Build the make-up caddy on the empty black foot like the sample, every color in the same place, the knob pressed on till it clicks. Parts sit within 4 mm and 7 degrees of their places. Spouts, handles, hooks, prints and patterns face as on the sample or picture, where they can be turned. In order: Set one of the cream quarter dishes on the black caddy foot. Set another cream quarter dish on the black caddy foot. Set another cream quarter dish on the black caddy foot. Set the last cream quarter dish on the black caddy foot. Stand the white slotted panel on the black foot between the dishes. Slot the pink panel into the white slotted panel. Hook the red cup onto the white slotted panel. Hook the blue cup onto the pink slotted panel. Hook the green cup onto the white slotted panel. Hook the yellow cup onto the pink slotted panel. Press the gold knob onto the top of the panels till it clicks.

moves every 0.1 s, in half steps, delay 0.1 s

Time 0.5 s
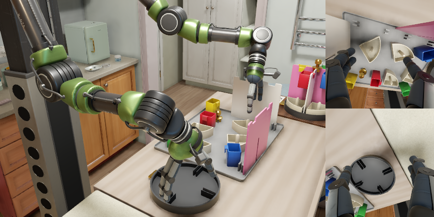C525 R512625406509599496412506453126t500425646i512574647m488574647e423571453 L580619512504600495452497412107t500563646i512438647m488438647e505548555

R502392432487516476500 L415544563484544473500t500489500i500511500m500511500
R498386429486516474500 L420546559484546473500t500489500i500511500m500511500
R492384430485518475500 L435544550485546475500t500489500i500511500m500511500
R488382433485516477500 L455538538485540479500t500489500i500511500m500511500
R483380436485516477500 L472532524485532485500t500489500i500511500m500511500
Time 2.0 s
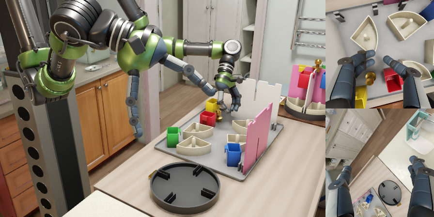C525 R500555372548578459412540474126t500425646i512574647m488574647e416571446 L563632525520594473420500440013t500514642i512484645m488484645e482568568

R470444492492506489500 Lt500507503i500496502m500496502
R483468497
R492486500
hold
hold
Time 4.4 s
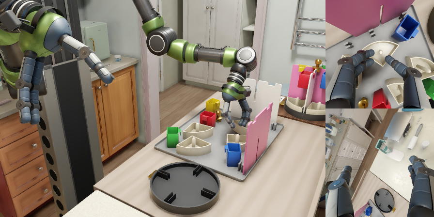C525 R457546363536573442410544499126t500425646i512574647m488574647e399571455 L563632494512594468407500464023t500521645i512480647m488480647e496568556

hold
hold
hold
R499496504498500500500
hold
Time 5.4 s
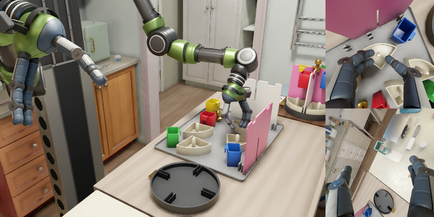C525 R456546362536573441410544499126t500425646i512574647m488574647e398571455 L563631492512594468407500464023t500521645i512480647m488480647e496568556

hold
L500514502
L500530502
L500546500
L500552500
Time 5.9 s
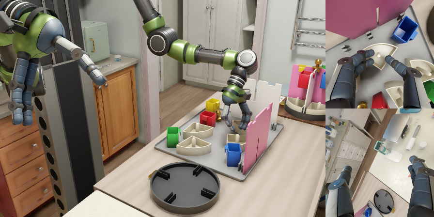C525 R456546362536573441410544499126t500425646i512574647m488574647e398571455 L563633492512594468407500465023t500521645i512480647m488480647e496568555

L500548500
L498540502
L498524502
hold
hold
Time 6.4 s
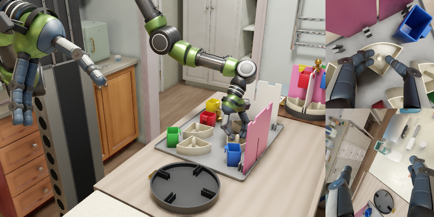C525 R456546362536573441410544499126t500425646i512574647m488574647e398571455 L563643492512594468407500464023t500521645i512480647m488480647e498567554

L498500502
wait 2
Lt500495500i500505500m500505500
hold
Li500505500m500505500
Lt500495500i500505500m500505500
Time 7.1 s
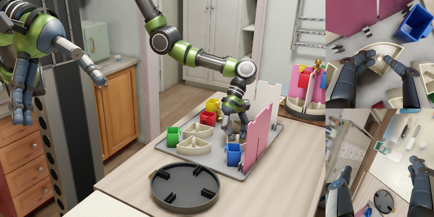C525 R456546362536573441410544499126t500425646i512574647m488574647e398571455 L563643492512594468407500464016t500517645i512484647m488484647e499567554

Lt500495500i500505500m500505500
Li500505500m500505500
Lt500495500i500505500m500505500
Lt500501500i500502500m500505500
Lt500499499m500501499
Lt500495498i500504498m500503498
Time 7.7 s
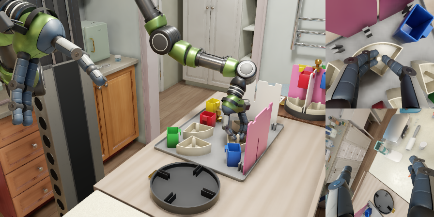C525 R456546362536573441410544499126t500425646i512574647m488574647e398571455 L563643492512594468407500464006t500512646i512489647m488489647e499567554

Lt500493497
Lt500494498
L498486502
L498466502
L492436500507498496500
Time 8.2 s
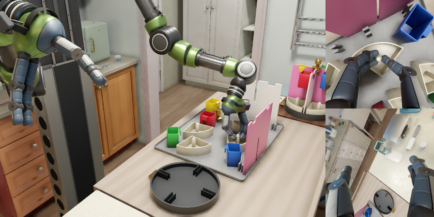C525 R456546362536573441410544499126t500425646i512574647m488574647e398571455 L563643492512594468407500464005t500511645i512489647m488490646e499567554

L483406495521492492500m500504499
L461390481530484488500
L437388464531474481500i500504498
L418404439524464479500t500495498i500505498
L409426417514456481500t500494498m500505498
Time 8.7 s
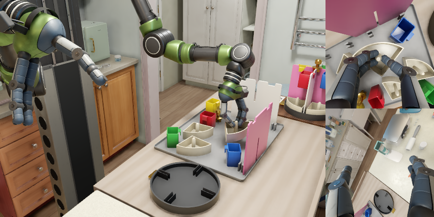C525 R456546362536573441410544499126t500425646i512574647m488574647e398571455 L559626490519596482410510459005t500511645i512489647m488490647e491570554

L411454396503450485500
L416480382496446489500
L425502375488442492500
L430518369483438497500
L434530371478434501500
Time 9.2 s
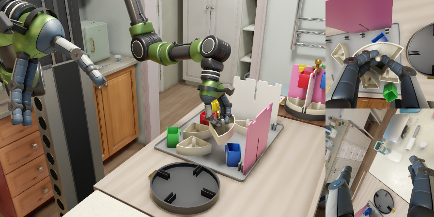C525 R455546362536573441410544499126t500425646i512574647m488574647e398571455 L543617470533594496430522432004t500511645i512489646m488490647e480572549

L437540374476432501500
L441546383474432501500
L448548396474432501500
L457550419478440501500
L468548445482454502500
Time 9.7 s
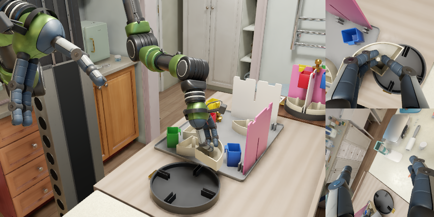C525 R456546362536573441410544499126t500425646i512574647m488574647e398571455 L532624447535594498465511407004t500511645i512489646m488490647e476570540

L481540469488472500500
L491524488492486502500
L498510498496494501500
hold
hold
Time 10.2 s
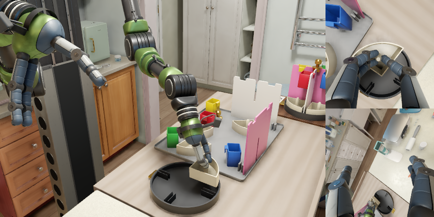C525 R455546362536573441410544499126t500425646i512574647m488574647e398571455 L526632437534594498490502401004t500511645i512489646m488490647e475568535

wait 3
L501500504
hold
hold
L501498504
hold
hold
L505502503501498504500
L507506503502498508500
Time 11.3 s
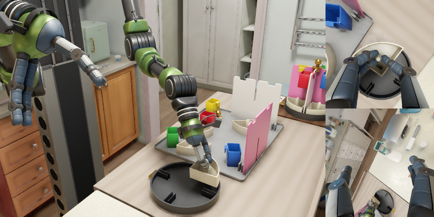C525 R455546362536573441410544499126t500425646i512574647m488574647e398571455 L527632438534594498490502401004t500511645i512489646m488490647e475568535

L507510503502498508500
L504514501
L500516502
L496516503
L492512502
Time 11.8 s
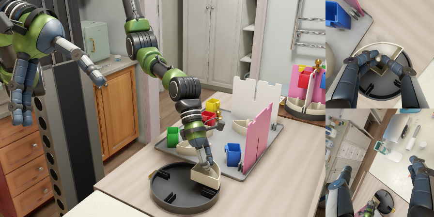C525 R456546362536573441410544499126t500425646i512574647m488574647e398571455 L528635437531595499491502400004t500511645i512489646m488490647e476567533

L490510502
L492510502
L495512503
L498514502
L500516502
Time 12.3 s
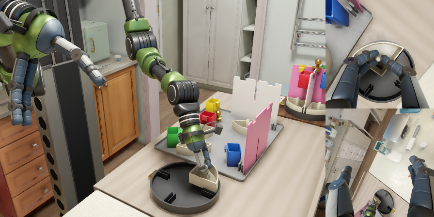C525 R455546362536573441410544499126t500425646i512574647m488574647e398571455 L526638437531595499491502400004t500511645i512489646m488490647e476567533

L501514504
L501510504
L501506504
hold
hold
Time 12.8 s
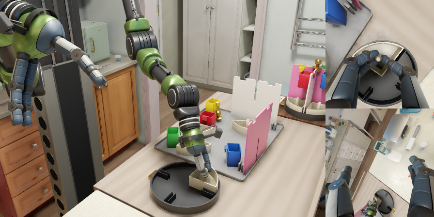C525 R455546362536573441410544499126t500425646i512574647m488574647e398571455 L527640437531595499491502400004t500511645i512489646m488490647e476566532

hold
Lt500497499i500503499m500503499
Lt500499500i500501500m500500501
Lt500502500i500498500m500498500
Lt500503500i500497500m500497500
Lt500504500i500496500m500496500
Lt500508500i500492500m500491500
Lm500493500
hold
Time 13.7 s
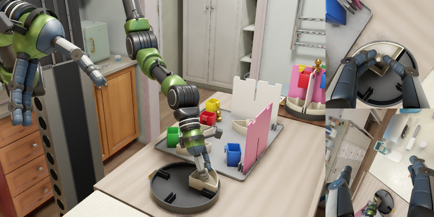C525 R456546362536573441410544499126t500425646i512574647m488574647e398571455 L527641437531595499491502400017t500517645i512483647m488483647e477566532

L498498502i500498500
Lt500501500
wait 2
L500478502
L501456506
L515436525496496499500
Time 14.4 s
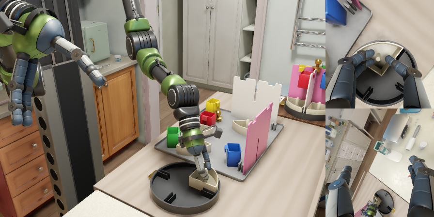C525 R455546362536573441410544499126t500425646i512574647m488574647e398571455 L527639437531595499491502400024t500521645i512480647m488480647e476566532

L531430553493490495500
L549430578493486495500
L561434596495482495500
L569442606497480496500
L573452614499476496500
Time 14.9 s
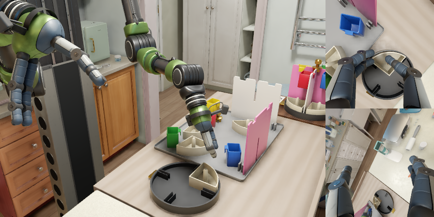C525 R455546362536573441410544499126t500425646i512574647m488574647e398571455 L534626449533594498499498400024t500521645i512480647m488480647e475571542

L573464616504472497500
L573476618506470499500
L576490619508464500500
L576504619508460500500
L574516620506456501500
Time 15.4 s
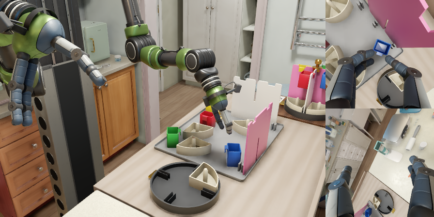C525 R455546362536573441410544499126t500425646i512574647m488574647e398571455 L549621472533594507519500402024t500521645i512480647m488480647e474575553

L574524620506452501500
L574528620504452501500
L573526618502454500500
L576526619498458500500
L575522617496462499500
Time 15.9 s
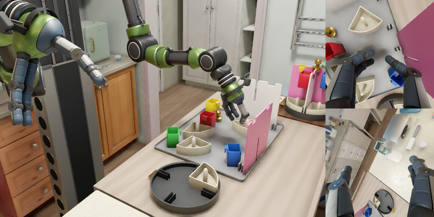C525 R456546362536573441410544499126t500425646i512574647m488574647e398571455 L564625495528594519548503413024t500521645i512480647m488480647e476575558

L574522613495468497500
L569522606497474496500
L557524590497482496500
L545520570499488496500
L528514545
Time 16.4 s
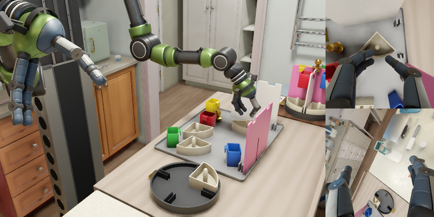C525 R456546362536573441410544499126t500425646i512574647m488574647e398571455 L578630516525594522565500424024t500521645i512480647m488480647e478576562

hold
hold
L500498502500500500500
hold
hold
L500524500
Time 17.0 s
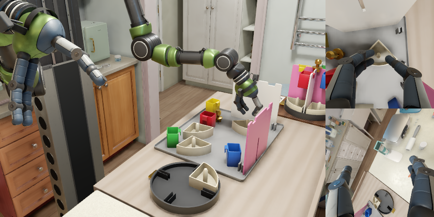C525 R456546362536573441410544499126t500425646i512574647m488574647e398571455 L581632520525594522566500425024t500521645i512480647m488480647e479575563

L500548500
L498564500
L498560500
L498542500
hold
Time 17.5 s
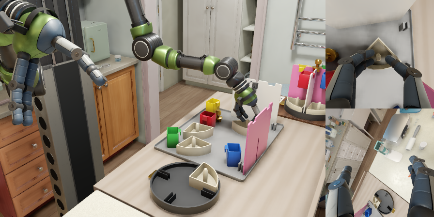C525 R456546362536573441410544499126t500425646i512574647m488574647e398571455 L581641520525594522566500425024t500521645i512480647m488480647e480575563

L498508502
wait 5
L498500500
hold
hold
L498498500t500495500i500505500m500506500
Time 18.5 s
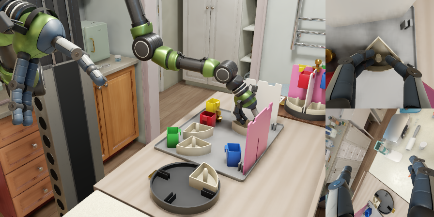C525 R456546362536573441410544499126t500425646i512574647m488574647e398571455 L581643520525594522566500425024t500521645i512480647m488480647e480575562

hold
Lt500495500i500505500m500506500
Lt500495500i500505500m500506500
Lt500495500i500505500m500506500
Lt500495500i500505500m500506500
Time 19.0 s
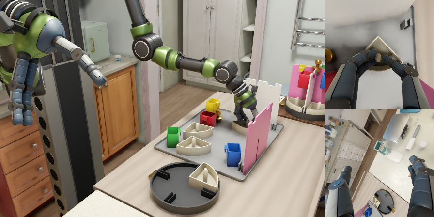C525 R456546362536573441410544499126t500425646i512574647m488574647e398571455 L581643520525594522566500425010t500514645i512486647m488487647e480575562

Lt500495500i500505500m500506500
Lt500501500i500505500m500501499
Lt500498499i500501499m500503498
Lt500495497i500503498m500506497
Lt500492497i500503498
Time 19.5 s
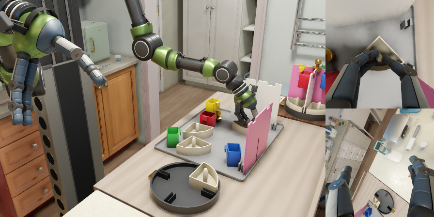C525 R456546362536573441410544499126t500425646i512574647m488574647e398571455 L581643520525594522566500425006t500513646i512490647m488490647e480575562

Lt500494498
L498486502
L498466502
L491450496498510498500
L480440484495526497500
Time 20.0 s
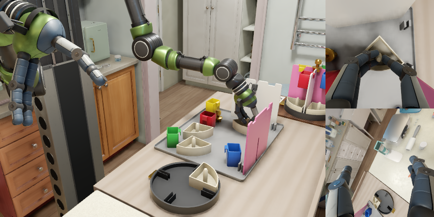C525 R456546362536573441410544499126t500425646i512574647m488574647e398571455 L581640520525594522566500425004t500512645i512490646m488491647e480575563

L461440469493544497500
L444446454493558497500
L431450441493566497500
L421456433495572497500t500494498i500504499
L413458426496574499500t500493497i500505498m500506498
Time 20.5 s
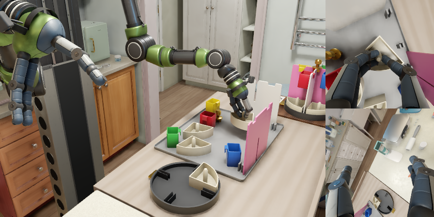C525 R456546362536573441410544499126t500425646i512574647m488574647e398571455 L573631513532594511542496409004t500512645i512490646m488491647e473577566

L408462421496574499500
L403466416498574498500
L400470410498574498500t500494498
L395474409498574500500
L393480408498574502500
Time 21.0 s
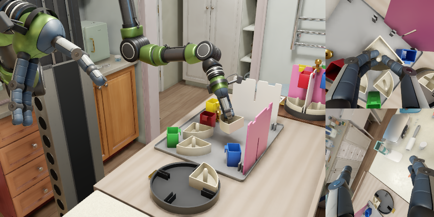C525 R456546362536573441410544499126t500425646i512574647m488574647e398571455 L553623494534594490488494401003t500511645i512490646m488491647e467578568

L393486406500572502500
L393492406500572502500
L393498406501572504500
L397504407499574504500
L402508410499574504500
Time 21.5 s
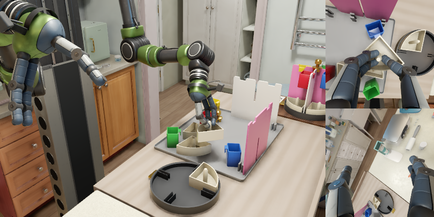C525 R456546362536573441410544499126t500425646i512574647m488574647e398571455 L532621475524594476441495419003t500511645i512490646m488491647e468578565

L407516415498574502500
L414520422498574500500
L424524430498574498500
L436528440499572494500
L447530452500570492500
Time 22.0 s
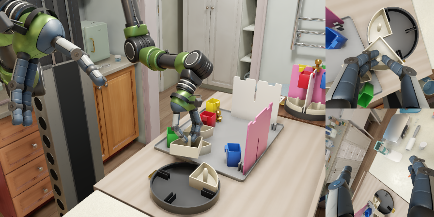C525 R456546362536573441410544499126t500425646i512574647m488574647e398571455 L514625458509594467409494458003t500511645i512490646m488491647e473575555

L462532465502558489500
L476534481504544491500
L488528492505528493500m500505498
L494518499t500496499i500504499m500504499
hold
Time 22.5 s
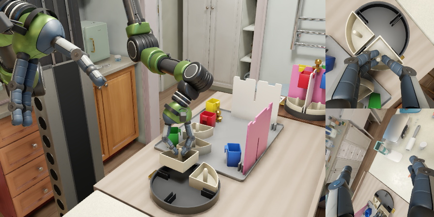C525 R455546362536573441410544499126t500425646i512574647m488574647e398571455 L508631452504594467400501491003t500511645i512490646m488491647e477572545

hold
L500498502t500495498i500504498
hold
hold
hold
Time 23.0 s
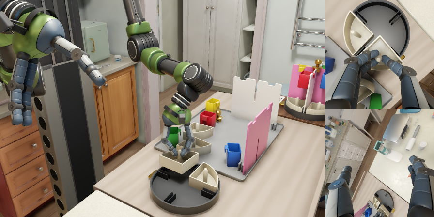C525 R455546362536573441410544499126t500425646i512574647m488574647e398571455 L508632452504594467400501493004t500511645i512490646m488491647e477571544

hold
L501498504
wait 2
L501500504504498497500
L501504506507494496500
L502506508511492496500
L500508508513492495500
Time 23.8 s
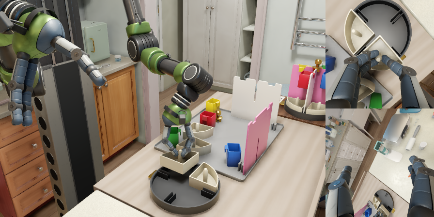C525 R455546362536573441410544499126t500425646i512574647m488574647e398571455 L508632452505595469400503491004t500511645i512490646m488491647e477571544

L499510506509494496500
L499514506
L499516504
L498516502
L500512498
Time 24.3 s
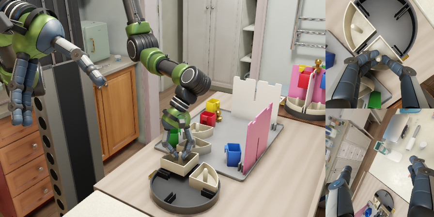C525 R455546362536573441410544499126t500425646i512574647m488574647e398571455 L508635453508596474401505488004t500511645i512490646m488491647e477571543

L501510494
L501510496
L502514498
L500516502
L501516504
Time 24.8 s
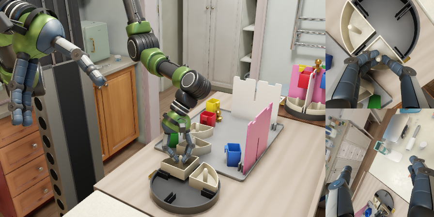C525 R455546362536573441410544499126t500425646i512574647m488574647e398571455 L508638452508596475401505488004t500511645i512490646m488491647e477570542

L499514504
L499510504
L498506502
hold
hold
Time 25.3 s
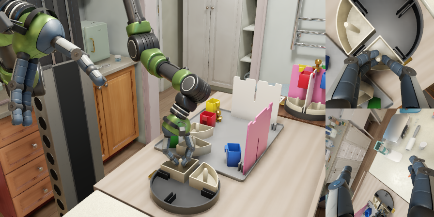C525 R455546362536573441410544499126t500425646i512574647m488574647e398571455 L508641452508596474401505488004t500511645i512490646m488491647e477570542

hold
Lt500498499i500502499m500502499
Lt500501500i500501500m500501500
Lt500502500i500498500m500498500
Lt500503500i500497500m500497500
Lt500504500i500496500m500496500
Lt500507500i500491500m500489500
Lt500506500i500490500m500488499
Lm500491499
Lt500502500i500497500m500497499
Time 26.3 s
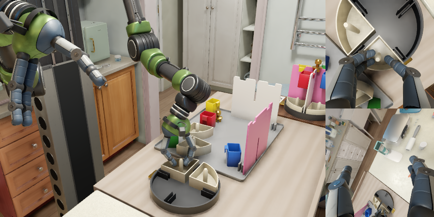C525 R455546362536573441410544499126t500425646i512574647m488574647e398571455 L508641452508596474401505488022t500520645i512481646m488480647e477570541

Li500501500m500501500
hold
Li500501500
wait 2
L501476504
L501456506500498498500
L503448514495482495500
L506454527490462492500
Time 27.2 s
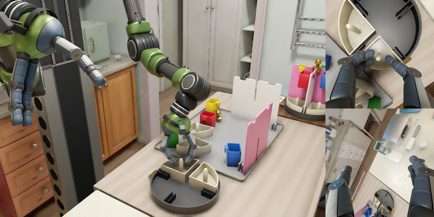C525 R456546362536573441410544499126t500425646i512574647m488574647e398571455 L508638452508596474401505488024t500521645i512480646m488480647e477570542

L515462552488442492500
L524466577489432496500
L534472603492426500500
L541480618494426501500
L544494626497428505500
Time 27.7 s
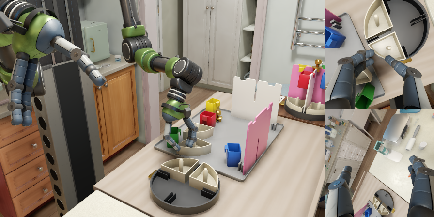C525 R455546362536573441410544499126t500425646i512574647m488574647e398571455 L512630462521594474412507453024t500521645i512480646m488480647e469576558

L546506623497432507500
L540514606496446509500
L534516585494460509500
L522512555495476505500
hold
